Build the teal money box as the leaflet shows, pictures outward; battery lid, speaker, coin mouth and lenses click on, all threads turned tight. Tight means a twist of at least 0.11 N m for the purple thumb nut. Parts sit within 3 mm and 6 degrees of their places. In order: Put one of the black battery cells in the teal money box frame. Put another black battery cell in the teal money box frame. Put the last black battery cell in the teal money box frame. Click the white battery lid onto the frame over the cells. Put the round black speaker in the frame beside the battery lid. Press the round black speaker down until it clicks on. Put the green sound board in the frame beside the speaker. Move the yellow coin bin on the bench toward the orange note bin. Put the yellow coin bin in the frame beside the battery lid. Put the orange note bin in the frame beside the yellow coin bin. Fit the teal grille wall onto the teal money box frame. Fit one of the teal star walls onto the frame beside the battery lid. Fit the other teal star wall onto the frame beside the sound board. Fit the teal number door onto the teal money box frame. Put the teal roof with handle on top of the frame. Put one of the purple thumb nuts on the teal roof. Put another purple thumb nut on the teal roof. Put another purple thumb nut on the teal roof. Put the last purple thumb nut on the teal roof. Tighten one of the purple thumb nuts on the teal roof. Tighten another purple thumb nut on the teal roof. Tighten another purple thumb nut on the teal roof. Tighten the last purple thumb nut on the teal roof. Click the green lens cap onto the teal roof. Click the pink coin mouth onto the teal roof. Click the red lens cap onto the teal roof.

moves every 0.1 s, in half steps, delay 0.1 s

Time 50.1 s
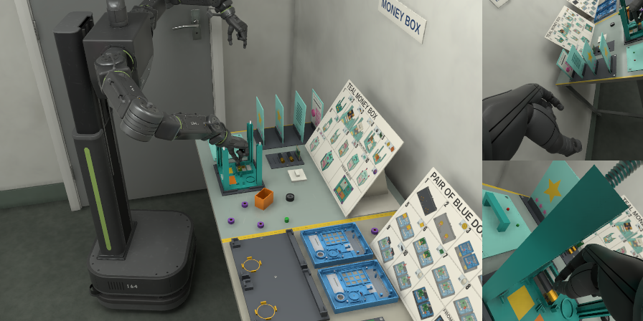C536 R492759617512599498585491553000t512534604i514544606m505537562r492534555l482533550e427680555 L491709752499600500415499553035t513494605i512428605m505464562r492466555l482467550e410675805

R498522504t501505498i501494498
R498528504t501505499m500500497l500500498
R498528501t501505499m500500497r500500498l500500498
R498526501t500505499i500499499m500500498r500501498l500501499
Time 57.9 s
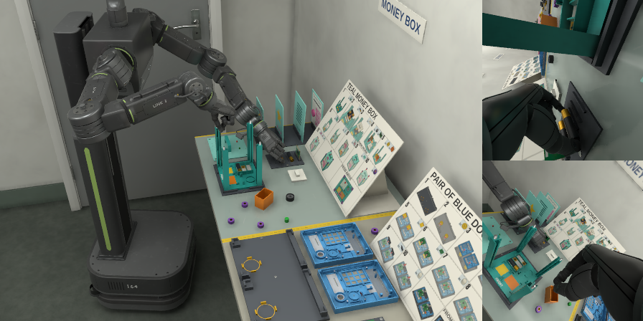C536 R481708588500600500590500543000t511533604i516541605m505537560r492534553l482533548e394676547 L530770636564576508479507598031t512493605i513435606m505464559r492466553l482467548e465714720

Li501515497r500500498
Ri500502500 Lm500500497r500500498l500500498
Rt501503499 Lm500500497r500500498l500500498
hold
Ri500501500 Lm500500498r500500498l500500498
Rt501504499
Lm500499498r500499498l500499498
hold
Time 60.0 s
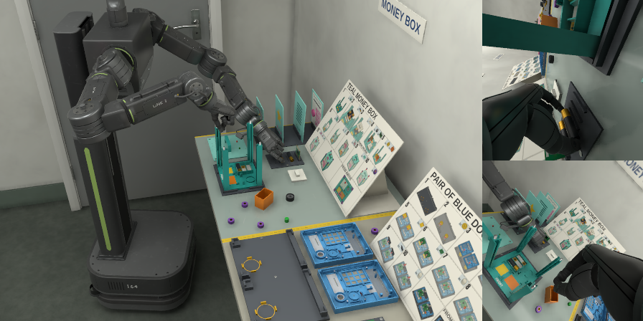C536 R481709588500600500590500543000t511533604i516541605m505537560r492534553l482533548e394676547 L530768636564576508479507598031t513492605i513435605m505462553r492465547l482465543e466714720

L498412501e527450521
L496388501
L488374496500500503500
L474370487499500506500
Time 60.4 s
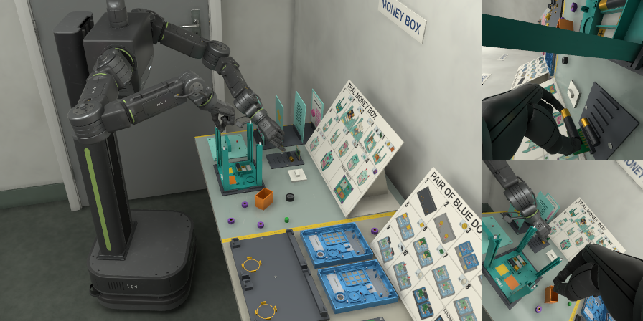C536 R481709588500600500590500543000t511533604i516541605m505537560r492534553l482533548e394676547 L529752636564576508479507598031t513492605i513435605m505462553r492465547l482465543e470705724

Rt501504499 L454378473498500511500
L435390460498500514500
L421398450495500518500e512446472
L413404446497500519500
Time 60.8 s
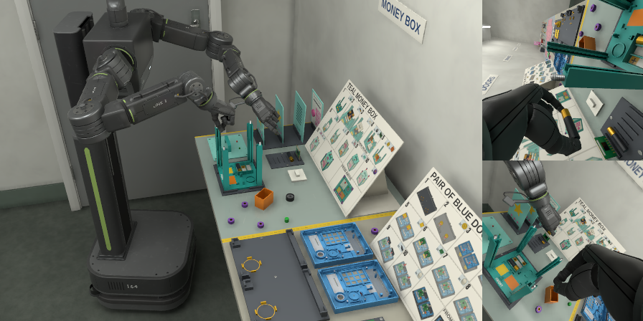C536 R481708588500600500590500543000t511533604i516541605m505537560r492534553l482533548e393676547 L520733630559581507479507597031t513492605i513435605m505462553r492465547l482465543e473696723

Rt501503499 L412408447495500521500
L415426448497502519500
L422462452497502519500e499468457
L436506461498500514500t500484498r499499500e498480465
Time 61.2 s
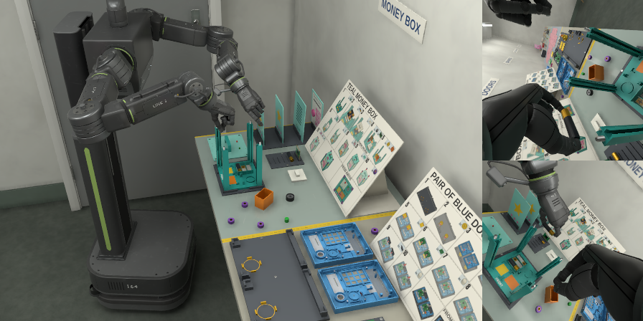C536 R481708588500600500590500543000t511533604i516541605m505537560r492534553l482533548e394676547 L506721621549587505478507597031t513492605i513435605m505462553r492465547l482465543e474689716

L460550477499500508500e495506479
L480580492e492536489
L493596500500500503500
L497602502
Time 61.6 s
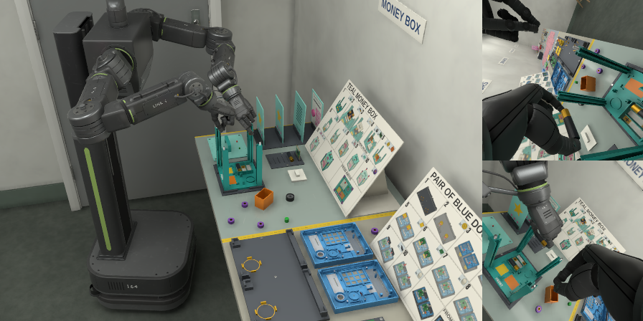C536 R481709588500600500590500543000t511533604i516541605m505537560r492534553l482533548e394676547 L501731618546589505478506597031t512492604i513435605m505462553r491464547l482465543e473692714

L498602504
L497602502
L497602502
L497596502
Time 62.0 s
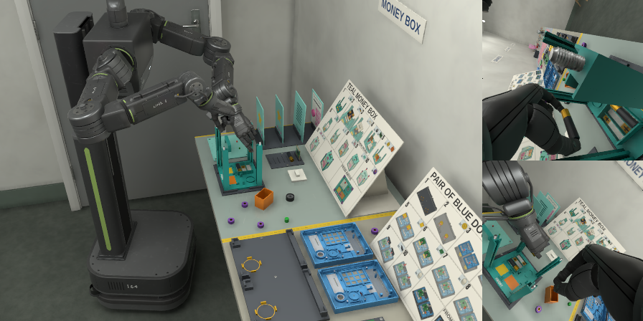C536 R481708588500600500590500543000t511533604i516541605m505537560r492534553l482533548e394676547 L501749618545589505478506597031t512492604i513435605m505462553r491464547l482465543e470702713

L498582504
L498562504e478546493
hold
L497514502
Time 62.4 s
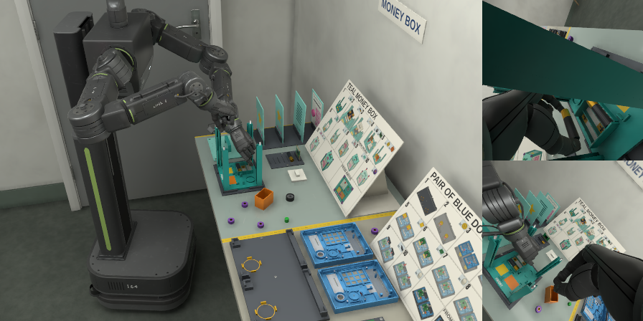C536 R481709588500600500590500543000t511533604i516541605m505537560r492534553l482533548e394676547 L501761618545589505478506597031t512492604i513435605m505462553r491464547l482465543e467709712

hold
hold
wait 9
L497504507
L497512510
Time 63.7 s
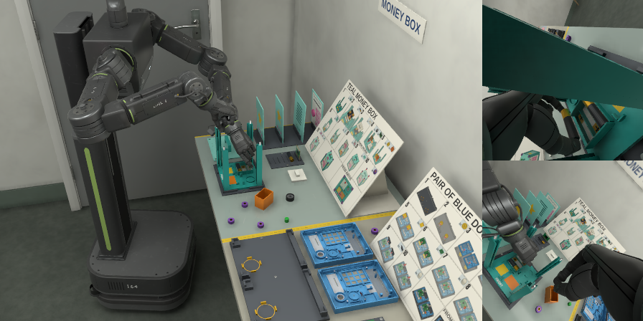C536 R481709588500600500590500543000t511533604i516541605m505537560r492534553l482533548e394676547 L501761618545589505478506597031t512492604i513435605m505462553r491464547l482465543e466710712

L497516510
L496514505
L497510502
L497504502t500488499i501512498
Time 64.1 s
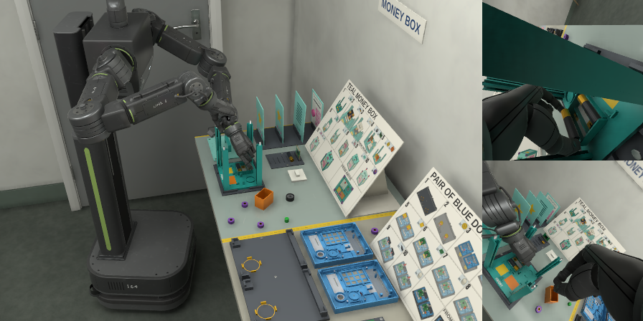C536 R481708588500600500590500543000t511533604i516541605m505537560r492534553l482533548e394676547 L501764619545589505478506597031t512492604i513435605m505462553r491464547l482465543e466712713

Lt500496500i500504500
Lt501500500i500499500
Lt501501500i500499500
Lt501502500i500498500
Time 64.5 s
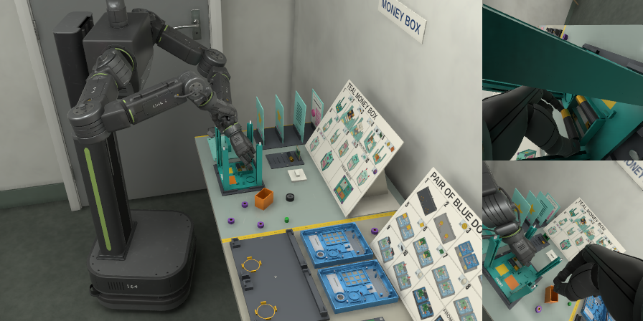C536 R481709588500600500590500543000t511533604i516541605m505537560r492534553l482533548e394676547 L500764619545589505478506597033t511493604i512433605m505462553r491464547l482465543e466712713

Lt501503500i500498500
Lt501504500i500497500
Lt501504500i500498500
Lt501503500
hold
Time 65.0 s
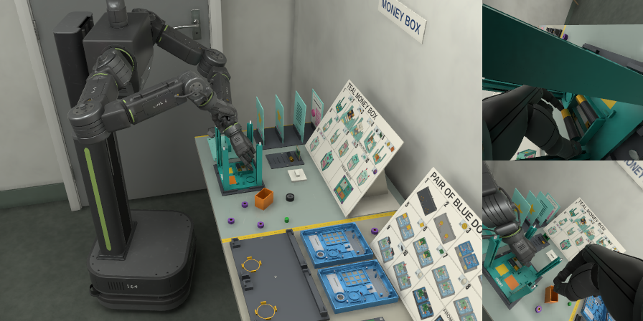C536 R481709588500600500590500543000t511533604i516541605m505537560r492534553l482533548e394676547 L500764619545589505478506597038t511496604i512430605m505462553r491464547l482465543e466712713

hold
hold
Lt501502500
hold
Lt501502500
hold
hold
hold
hold
Lt501502500
hold
Lt502502500
hold
hold
hold
hold
hold
Lt501502499
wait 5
Lt500502500
hold
Lt500501500
hold
hold
Lt501500500
Lt500499500
hold
hold
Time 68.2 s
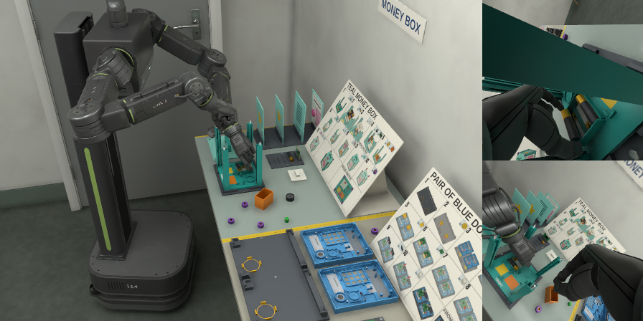C536 R481708588500600500590500543000t511533604i516541605m505537560r492534553l482533548e394676547 L500764619545589505478506597038t512496604i512430605m505462553r491464547l482465543e466712713

hold
hold
hold
Lt500499500
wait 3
Lt500499501
hold
Ri501501500 L498496501t500498501
Rt501502499i501503500 L498484501
Rt501498500i500506501m500500502r500500501l500500501 L498466501
Rt500495500i499509501m500500503r500500502 L500444503t500499500i500499500m500500501r500500501l500500501
Ri499510501l500500501 L500424503t500501500
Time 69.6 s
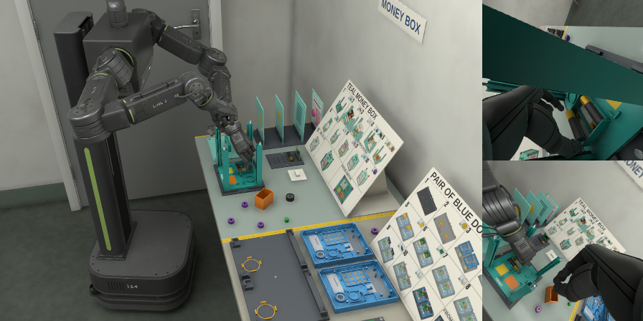C536 R481709588500600500590500543000t511531604i516543606m505537561r492534554l482533548e394676547 L500760619545589504478506597036t512495605i512430605m505462553r491464547l482465543e467710713

Rt500497500i499508500l500500501 L500398503t500500499i500498500m500501504r500502503l500500502
Rt501499500i499505500r500500501 L498378501t500499500m500500505r500501502l500500503e525438504
Ri499502499 L498364501m500500505r500502505l501502504e527426503
R498500504500502500500t501501500i499500499 L497358502m500500505l500501503
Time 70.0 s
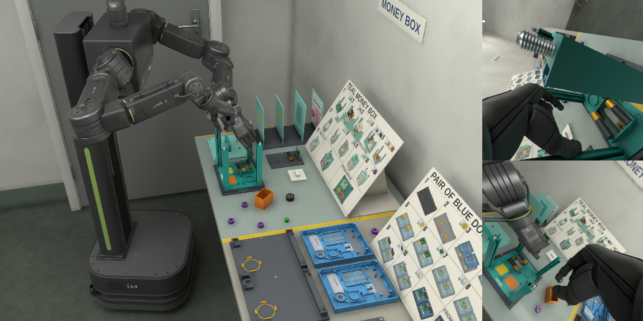C536 R481708588500600500590500543002t512529604i515550606m505537562r492534555l482533549e394676547 L501741619545589504478507597036t512494605i512428605m505463558r491465550l481466546e471701715

R505510514498510501500 L497356507m500501504r500500503
R513522525498522504500i499499500 L500358514498498501500r500500502l500500501
R523536540497532507500 L505382545498492504500l501500501
R530546550497540507500t500501500 L513410581499486508500r500500502l501500501e516442565
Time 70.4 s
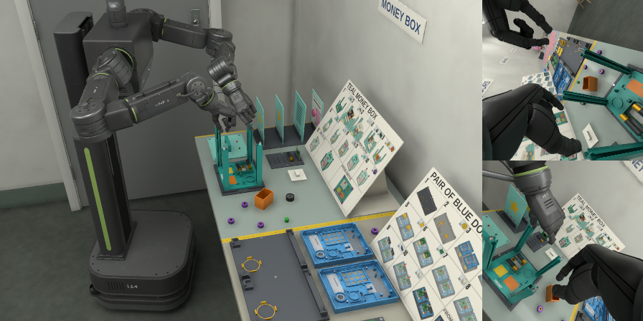C536 R482712591498600499594502534001t512529604i514549606m505537562r492534555l482533549e397675547 L501719621545589504477507597035t512494605i512428605m505464562r491466554l482467548e474689717

R537556560497542510500t501502501i500499500 L519446614498482511500l501500501e514448593
R541564566498542511500 L521470632499478513500l500500501e507462607
R546572573496536512500 L521488642498476514500e497484614
R549578578498526514500 L520494644499476516500e488498618
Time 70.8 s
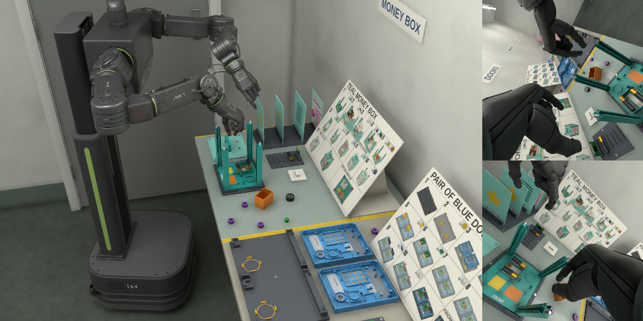C536 R489722601490600499599510511000t513531605i514548606m505537562r492534555l482533549e413669550 L504711641538592508465506594035t512494605i512428605m505464562r491466555l482467549e475683734

R550584582499508513500 L519496646496476515500e480498621
R549590580499490513500 L514496646496476515500e471482625
R542592571500480510500 L507496646496476515500e462478624
R535594556499478508500 L500496646496476515500e453482621
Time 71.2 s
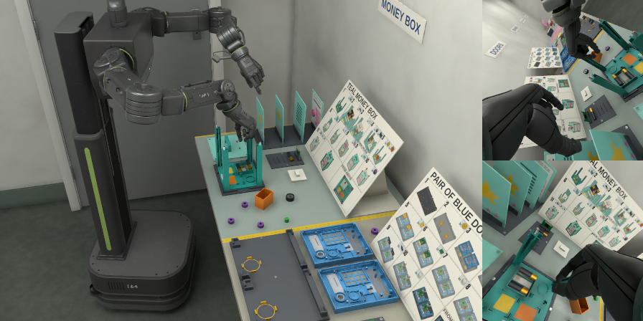C536 R498737614483598498598518511000t513531605i514548606m505537562r492534555l482533549e433668558 L507711665529595510453505588035t512494605i512428605m505464562r491466555l482467549e471680755

R520598540499482506500 L493498647496476515500e443494618
R514596527501486504500 L490496646496474515500e435498613
R508584514 L484496645496474515500e426498610
R502568506 L482498645493476515500e417498604
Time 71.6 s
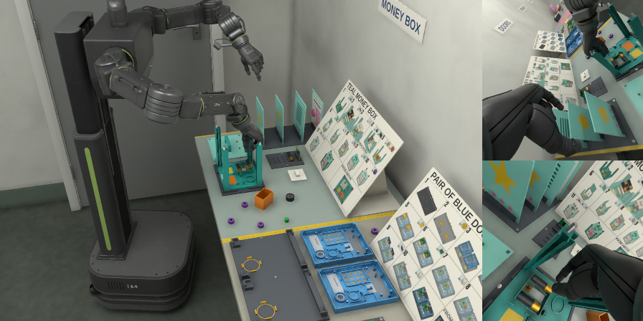C536 R501753619479598496596521520000t513531605i514548606m505537562r492534555l482533549e442674564 L506710689520597511441504580035t512494605i512428605m505464562r491466555l482467549e461680774

R498544501 L476498644493476515500
L474498645492476513500
L472496644492476513500
L469498644492476513500
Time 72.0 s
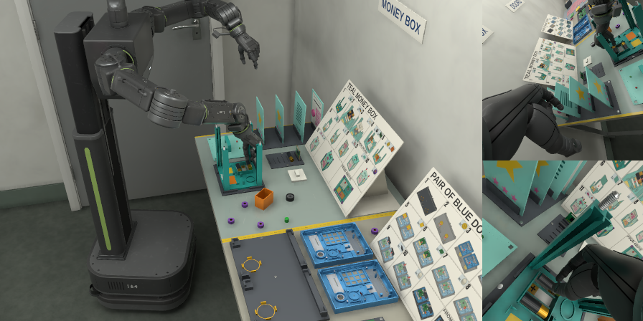C536 R501759620479598496596521520000t513531605i514548606m505537562r492534555l482533549e443677565 L502709712512599508430503572035t512494605i512428605m505464562r491466555l482467549e445679791

L466496643494476512500
L465498642494476512500
L463496638492476510500
L464498633491476511500
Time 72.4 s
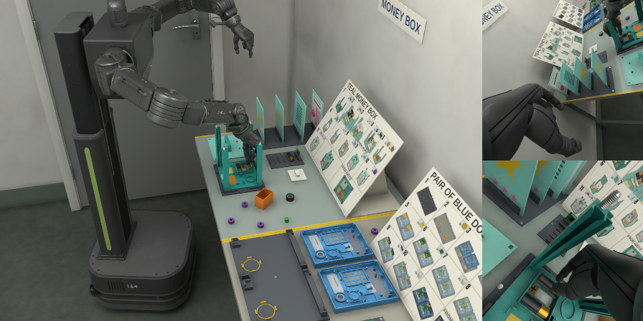C536 R501759620479598496596521520000t513531605i514548606m505537562r492534555l482533549e443677565 L496709736505600504421501562035t512494605i512428605m505464562r491466555l482467549e424678801

L469496612492480510500
L473498587495484506500
L483498553
L491498526
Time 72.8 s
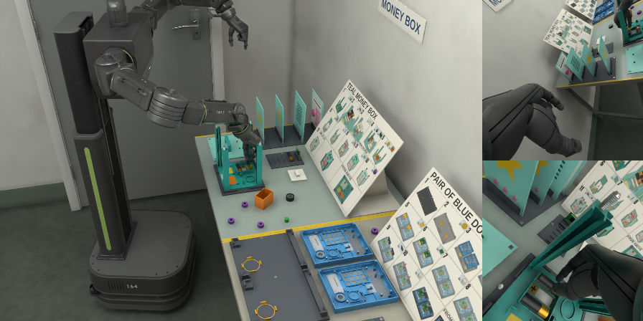C536 R501758620479598496596521520000t513531605i514548606m505537562r492534555l482533549e443677565 L491709752500600500416500554035t512494605i512428605m505464562r491466555l482467549e410676805

hold
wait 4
L496498498
R498500497 L497500495
hold
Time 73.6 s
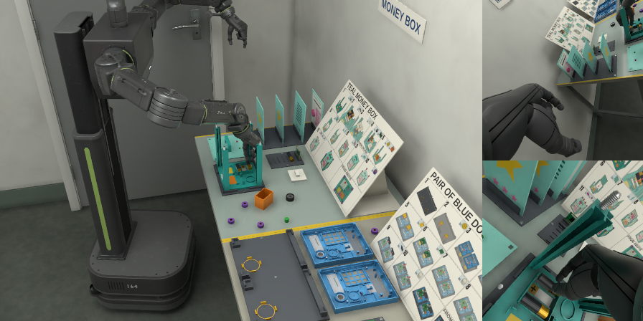C536 R501759620479598496596521520000t513531605i514548606m505537562r492534555l482533549e443677565 L491708753500600501415500553035t512494605i512428605m505464562r491466555l482467549e409675805

hold
R499498498
hold
L497498500
Rt500504500i500497500
Rt500506499i500494499
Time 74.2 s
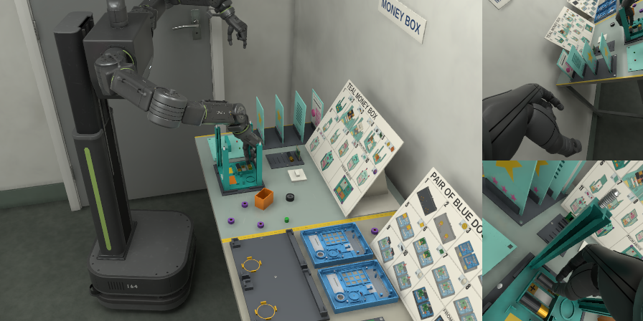C536 R501759619479598496596521520000t513531605i514548606m505537562r492534555l482533549e443677565 L491709752500600501415500553035t512494605i512428605m505464562r491466555l482467549e409675805

R497500500t500504499i500495499
R498510501t500507498i501493498m500500499r500500499
R500524503499498498500m500500497r500500497l501500498
R500530503i501495498
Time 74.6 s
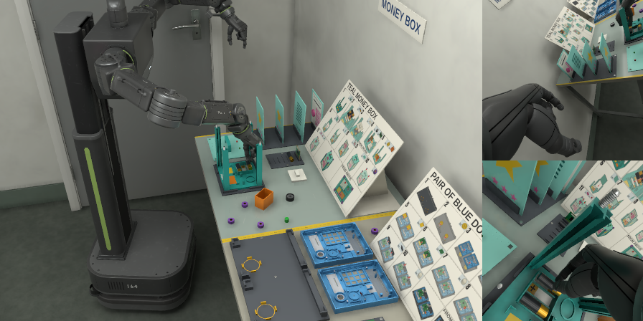C536 R501759620479598496596521520000t513535605i514544606m505537562r492534555l482533549e443678566 L491709752500600501415500553035t512494605i512428605m505464562r491466555l482467549e409675805

R498528501m500500497
R497526500m500500497r500500498l500500498
R497526500t501508497i501492497m500500498
R499528498
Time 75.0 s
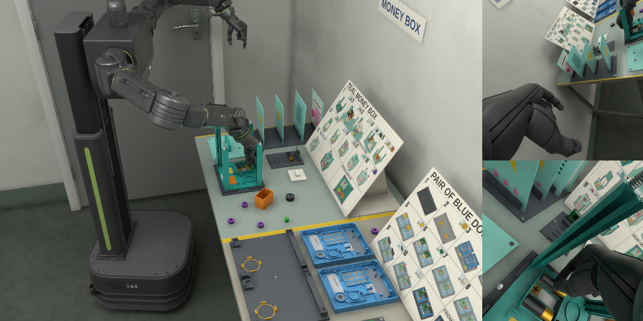C536 R501764620480598495596520521000t512535605i514544605m505537558r492534552l482533547e444680566 L491709752500600500415500553035t512494605i512428605m505464562r491466555l482467549e409675805

R499530498m500500499r499501499
R498524497
hold
hold
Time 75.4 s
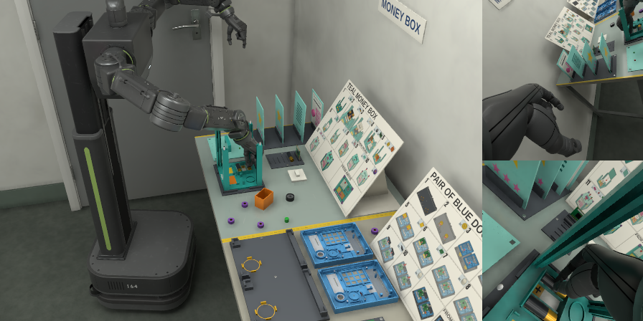C536 R501765620481598495596520521000t511534605i514543605m505537557r491535551l482533546e445681567 L490708753500600500415500553035t512494605i512428605m505464562r491466555l482467549e410675805

Rr500500499
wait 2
R497502495
R497486495
R498472497
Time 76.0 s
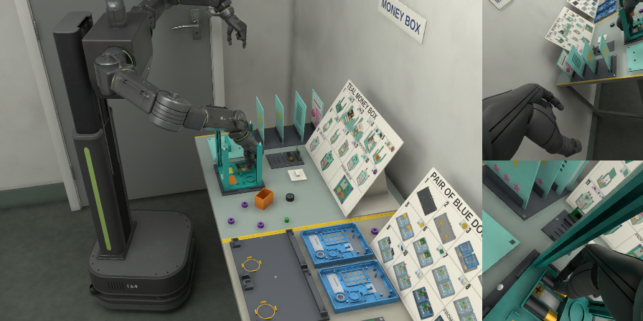C536 R501765620480598495596520521000t512534605i514543605m505537557r491535550l482533546e445681567 L491709753500600500415500553035t512494605i512428605m505464562r491466555l482467549e410676805

R496458498t501510497l500501499
R494440499t502511497i502491497m500500499 L494496499500500500500
R492424499t502512496i502490496m500500498r500501499l500501499e485462489
R485402496t502512495i502488495r500501498l500501498e473452479
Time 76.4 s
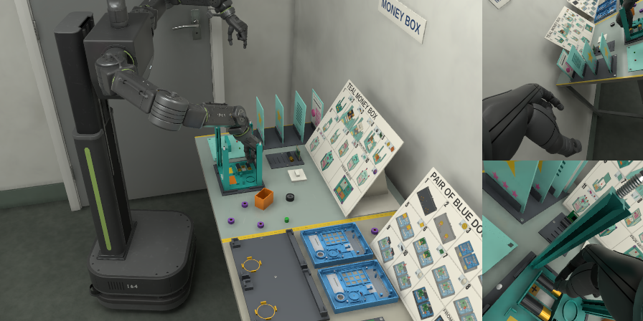C536 R501758620480598495596520521000t512536605i514544605m505537556r491535550l482534545e442677565 L491709752500600500415500553035t512494605i512428605m505464562r491466555l482467549e409675805

R473388489500498500500t502512495m500500498e461448471 Le504498499
R451384483500496497500m500501498r500501498e436452457
R428388474502494496500
R404406467501492494500t502505499i501496499m500501498r500501499l500500499
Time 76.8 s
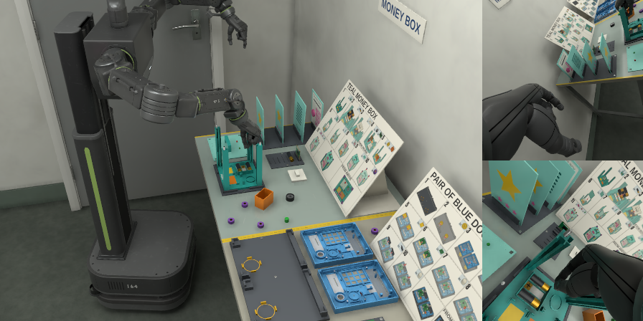C536 R496740618482598495596519522000t512536604i514543605m505537554r491536548l481535543e433669558 L491709752500600500415500553035t512494605i512428605m505464562r491466555l482467549e409676805

R392422461503490493500t502504499i501497499m500500501r500500501l501499500
R386436453503488493500t501504498m500499502r500499502l501499502
R391440442503486490500m500499503
R418434425504484488500r500499502
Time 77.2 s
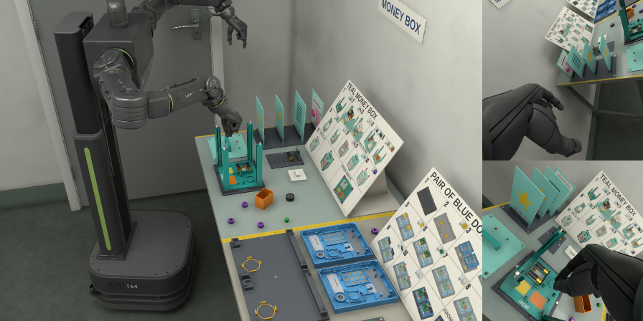C536 R479727611487599496595514528000t512536604i514544606m505537555r492536549l482534544e410672549 L491708752500600500415500553035t512494605i512428605m505464562r491466555l482467549e410676805

R455428412505482487500m500500502l500500501
R501426407507482485500
R533430411505482487500t501504499
R546442426505486489500
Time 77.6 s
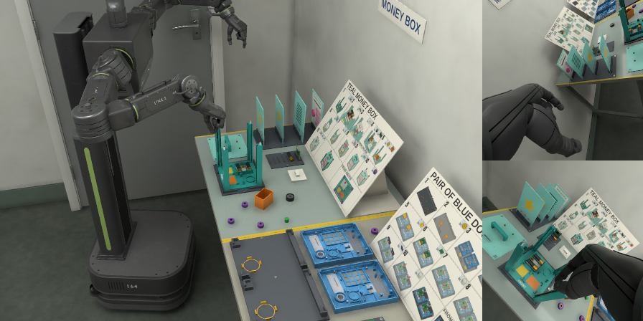C536 R473716597495600498593505537000t512535604i514544605m505537557r492535550l482534545e393678547 L491708752500600500415500553035t512494605i512428605m505464562r491466555l482467549e410676805

R544456445503490490500
R529474468
hold
Rt501504498i501497499
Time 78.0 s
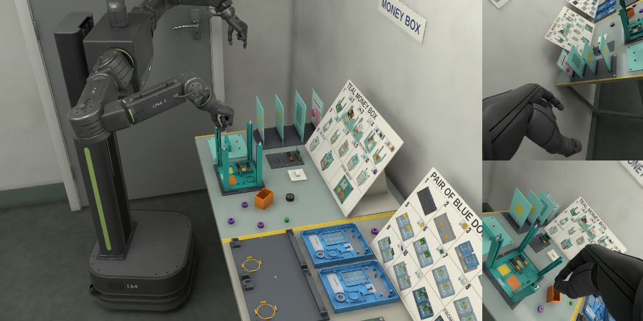C536 R481709589500600500591500543000t512535604i514544605m505537557r492535550l482534545e394677547 L491709752500600501415500553035t512494605i512428605m505464562r491466555l482467549e410676805

R499498498500500500500
hold
Ri500497499
hold
